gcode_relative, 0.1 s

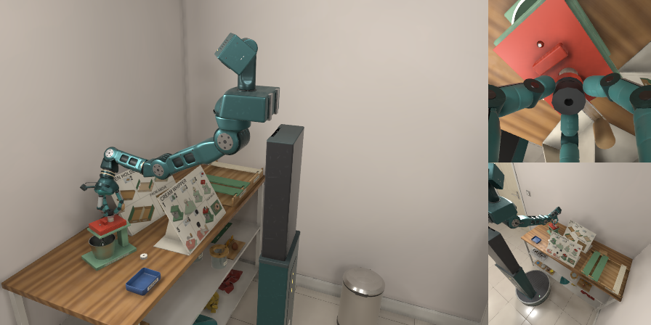R 642 7 1056, 1 0 -100, 0 -100 0, 32, tips 0 -24 152, 20 12 152, -22 12 152. Base. Camera -343 1187 1861, 28 -89 -37, -95 -31 2

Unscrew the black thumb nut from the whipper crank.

G91 G1 X0.0 Y0.0 Z0.0 A0.0 B0.0 C-10.3 S36.1
M100 (thumb) 0.0 -0.3 -0.9
